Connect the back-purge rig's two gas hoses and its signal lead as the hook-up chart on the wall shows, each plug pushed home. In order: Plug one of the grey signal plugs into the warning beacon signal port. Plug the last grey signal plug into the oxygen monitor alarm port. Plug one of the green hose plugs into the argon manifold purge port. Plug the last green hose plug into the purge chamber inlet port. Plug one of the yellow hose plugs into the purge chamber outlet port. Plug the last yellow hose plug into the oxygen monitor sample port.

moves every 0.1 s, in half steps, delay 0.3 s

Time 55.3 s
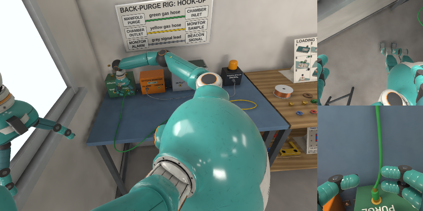C538 R422662490498599511400497506030t500476630i512523630m488523631e497594472 L427575305501600500545500589126t500575645i512426647m488426647e465550250

R558498393498508501500e535470513
R560498392497508499500e527476508
R558496393498508501500e516478502
R560504392497508499500e507484500
R557498391497508499500e498484494
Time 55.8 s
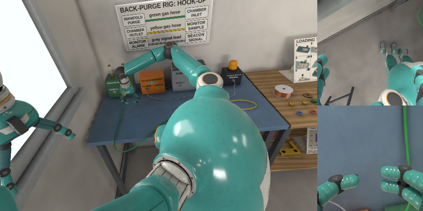C538 R438661462502599511401500513030t500476630i512523630m488523631e507585476 L427575305501600500545499589126t500575645i512426647m488426647e465550250

R559498390497508499500e492484491
R558496393498506501500e483484485
R559502398497508499500e472490480
R543498418
R531500443499504498500
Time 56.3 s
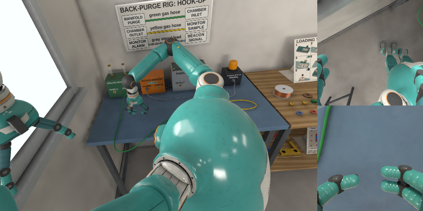C538 R455661433502599511402500520030t500476630i512523630m488523631e508580475 L427575305501600500545500589126t500575645i512426647m488426647e465550250

R516498470
hold
hold
hold
B500500498
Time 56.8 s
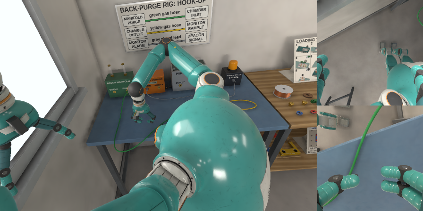C538 R464661417503599511403500524030t500476630i512523630m488523631e502578470 L427575305501600500545500589126t500575645i512426647m488426647e465550250

B501500491
B502500481
B503500469
B504500459
R500500500 B505501449
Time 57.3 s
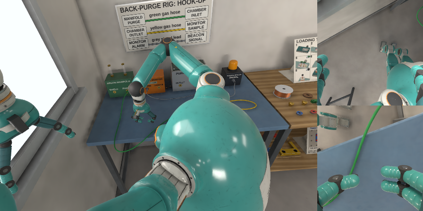C538 R465661418503599510403500526030t500476630i512523630m488523631e503578471 L426575307501600500547500588126t500575645i512426647m488426647e464550250

B506501441
B507500434
B507500428
B507500425
B508500423
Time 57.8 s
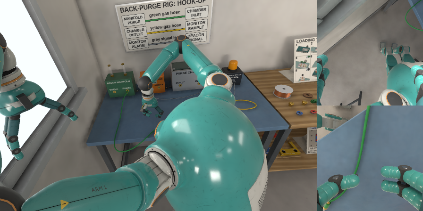C538 R477661430505599509410500543030t500476630i512523630m488523631e521578474 L418575327501600500562500578126t500575645i512426647m488426647e447550264

B508501423
B508501424
B507500427
B507500432
B506500438
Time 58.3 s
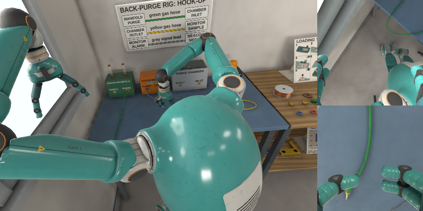C538 R499661443507599507426500567030t500476630i512523630m488523631e554578473 L413575362501600500582500557126t500575645i512426647m488426647e423550292

B505500446
B504500456
B503501466
B502501477
B502500488
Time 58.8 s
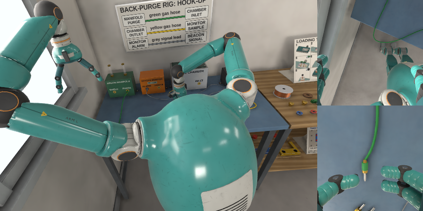C538 R519661449509599506444500583030t500476630i512523630m488523631e581578465 L417575390501600499593500536126t500575645i512426647m488426647e409550322

hold
hold
hold
hold
hold
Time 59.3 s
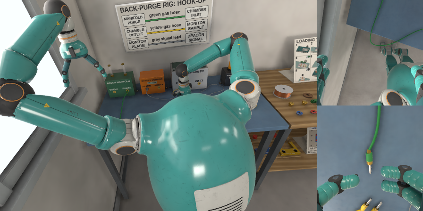C538 R524661450509599505449500586030t500476630i512523630m488523631e588578461 L418575397501600499595500531126t500575645i512426647m488426647e406550331

hold
R500512500t500503500i500497500m500496500
R499528498t500504499i500497499m500497499
R499546498t500503500i500497500m500497500
R499558498499500503500t500503498i500497499m500497499
R497560499499498503500t500500501i500499500m500499500
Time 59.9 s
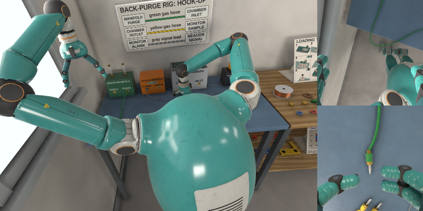C538 R524662450509599505449500586029t500477630i512522630m488522631e588578461 L418575397501600500595500531126t500575645i512426647m488426647e406550331

R500554500t500502499i500498499m500497499
R500544500t500498501i500501501m500500501
R500534500t500499501i500500501
R500522500t500499501
R500514500m500501500
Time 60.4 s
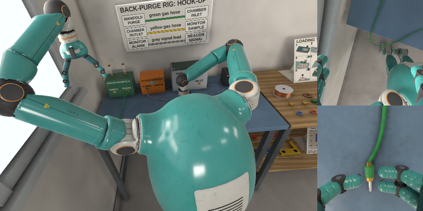C538 R523676450508600505448500585022t500480629i512519630m488519630e585587464 L418575397501600500595500531126t500575645i512426647m488426647e406550331

Re497498499
hold
Ri500501501
hold
Rt500504500i500497501m500496500
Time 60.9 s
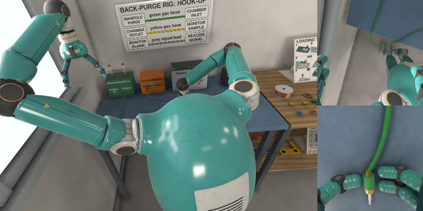C538 R523681450508600505448500585022t500480630i512518630m488519631e584590465 L418575397501600500595500531126t500575645i512426647m488426647e406550331

Rt500505500i500496501m500495500
R502500499500500500500m500495500
Rt500504500i500496501m500495500
R500500500i500496501m500495500
Rt500498500i500496501m500500499
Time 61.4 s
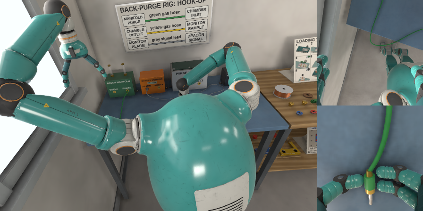C538 R523681450508600505448500585016t500483629i512516630m488516631e584590465 L418575397501600500595500531126t500575645i512426647m488426647e406550331

Ri500495500m500501499
Ri500495500
Rt500505498i500498499m500496499
Rt500513494i500493496m500490496
Rt500519488i500488492m500485492
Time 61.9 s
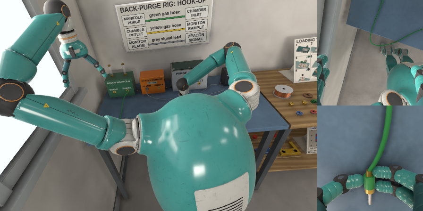C538 R523681450508600505448500585013t500482630i512511630m488514630e584590465 L418575397501600500595500531126t500575645i512426647m488426647e406550331

R500498500t500515491i500489494m500488494
R500494500t500513492i500490494
R499486498
R501478497
R502466499498500501500t500513492i500489494
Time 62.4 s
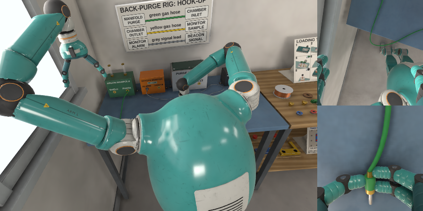C538 R523681450508600505448500585008t500486628i512510630m488512630e584590465 L418575397501600500595500531126t500575645i512426647m488426647e406550331

R500456500
R500450500t500514492m500487494
R499452498t500514491
R497464499t500515491i500488493m500486493
R500478500
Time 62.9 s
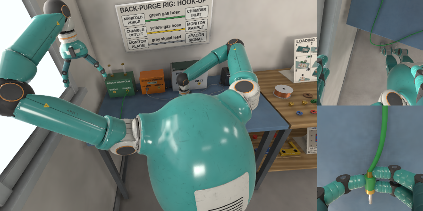C538 R524672449507600504448500585008t500486629i512510630m488512630e586586463 L418575397501600500595500531126t500575645i512426647m488426647e406550331

R501488502t500515490i500487493
Rt500516490m500485492
hold
Ri500486492
Rt500517489m500484491
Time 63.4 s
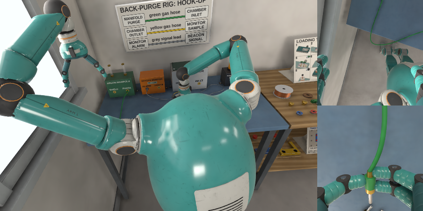C538 R524665449507600504448500585008t500486629i512510630m488512630e588581462 L418575397501600500595500531126t500575645i512426647m488426647e406550331

hold
Ri500485491
Rt500518488m500483491
hold
hold
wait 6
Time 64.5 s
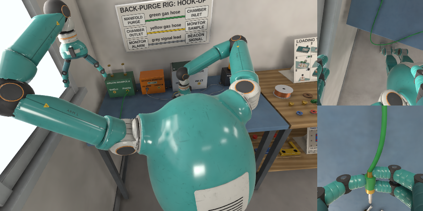C538 R523665449507600504448500585007t500487629i512510630m488512631e588581462 L418575397501600500595500531126t500575645i512426647m488426647e406550331

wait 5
R507500510500492500500
R518500524502482499500e520494494
R535502544502468499500
R546502561502456496500
R555502571502448496500
R557502577503444498500
R561502579503442498500
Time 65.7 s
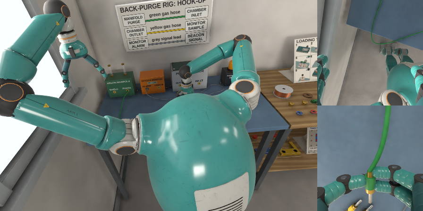C538 R529666456507600506433500575007t500487629i512510630m488512631e593581461 L418575397501600500595499531126t500575645i512426647m488426647e406550331

R561502579505442497500
R560502578505442497500e548500475
R558502579503442498500
R552504576503448498500
R543510570504456499500
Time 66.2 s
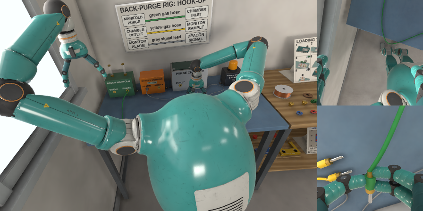C538 R544666478504599513405500531007t500487629i512510630m488512631e610583455 L418575397501600500595499531126t500575645i512426647m488426647e406550331

R528516559502472499500
R514518549502486499500
R504516534502494499500
R501512519
R500506507
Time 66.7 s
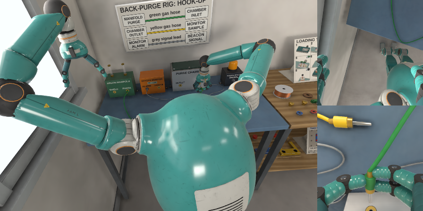C538 R555669497499599515400500494007t500487629i512510630m488512631e617585451 L418575397501600500595500531126t500575645i512426647m488426647e406550331

hold
hold
R499500506
R499500513501498502500
R498500518
R499498520
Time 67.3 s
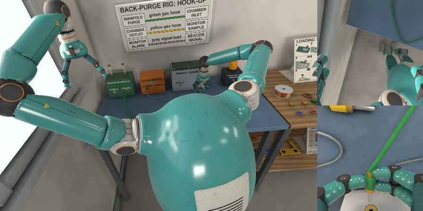C538 R555671501499599516400500492007t500487629i512510630m488512631e615587453 L418575397501600500595500531126t500575645i512426647m488426647e406550331

R498498518
R498500516
R500500514
R500500517
R499500520
